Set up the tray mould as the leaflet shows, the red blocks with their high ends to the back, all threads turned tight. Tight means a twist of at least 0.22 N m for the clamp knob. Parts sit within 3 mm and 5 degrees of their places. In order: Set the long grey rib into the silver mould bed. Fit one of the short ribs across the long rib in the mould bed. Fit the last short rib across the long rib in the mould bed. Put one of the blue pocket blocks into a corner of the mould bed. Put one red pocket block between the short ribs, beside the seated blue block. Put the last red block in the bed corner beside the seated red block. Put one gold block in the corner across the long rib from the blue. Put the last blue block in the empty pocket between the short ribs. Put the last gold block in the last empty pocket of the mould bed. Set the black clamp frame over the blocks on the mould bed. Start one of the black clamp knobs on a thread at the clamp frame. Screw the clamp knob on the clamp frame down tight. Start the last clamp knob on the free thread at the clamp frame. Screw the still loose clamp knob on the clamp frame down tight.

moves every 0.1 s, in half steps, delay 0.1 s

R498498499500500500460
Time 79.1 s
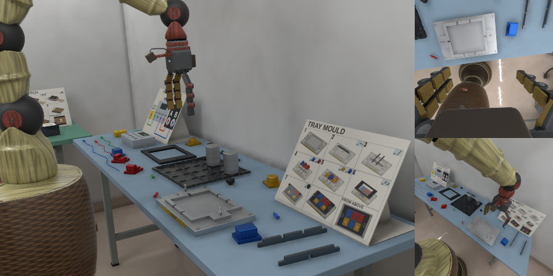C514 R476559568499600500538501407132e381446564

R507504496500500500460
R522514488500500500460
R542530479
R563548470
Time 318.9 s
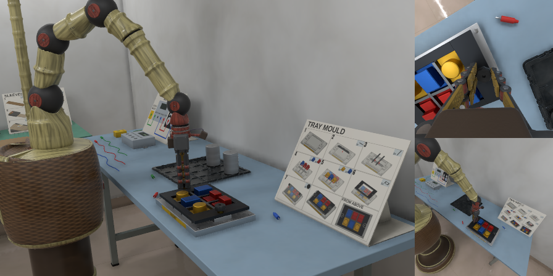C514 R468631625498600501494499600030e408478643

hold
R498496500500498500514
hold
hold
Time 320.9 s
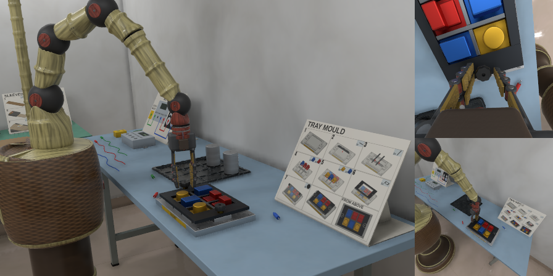C514 R469631625498600500405498468044e409478644

R499496504500384502500
R499496502500384502500
R499496502500384502500
R497498503500386500500
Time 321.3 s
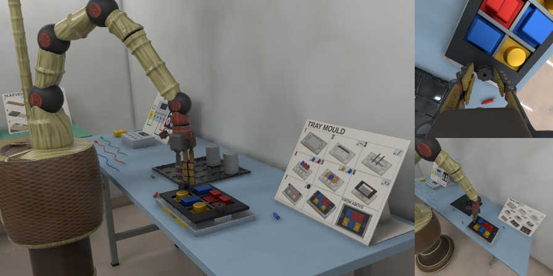C514 R470631625499600499461499408044e409478644

R497498503502386500500
R497496503500384502500
R498494500500384502500
R497496503500384502500
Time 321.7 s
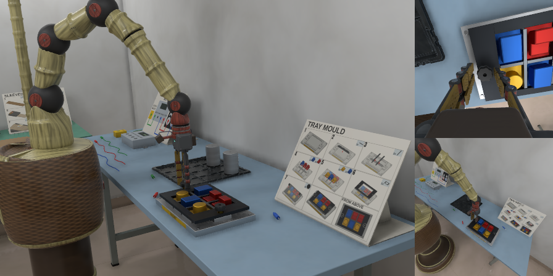C514 R469631626499600499542500409044e409478644

R497498503500386500500
R496498501500386500500
R496496501500384502500
R496496501500384502500
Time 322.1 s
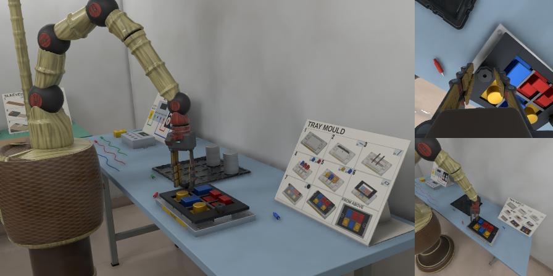C514 R469631626499600499595501469044e409478644

R496496501502384501500
R494496501502386500500
R496496499500396500500
R496498499500414500500
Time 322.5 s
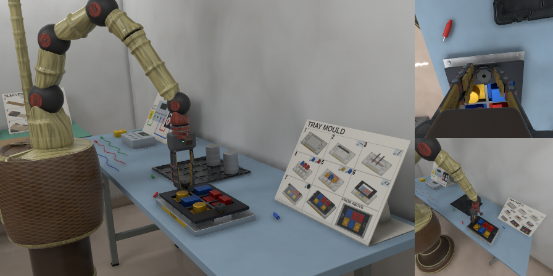C514 R469631626499600500587501549044e409478644

R498496500500444500500
R498496500500474500500
hold
R496498501500500500476
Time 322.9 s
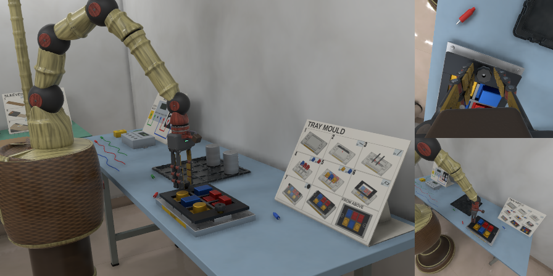C514 R469631626499600499565501576044e409478644

hold
hold
hold
hold
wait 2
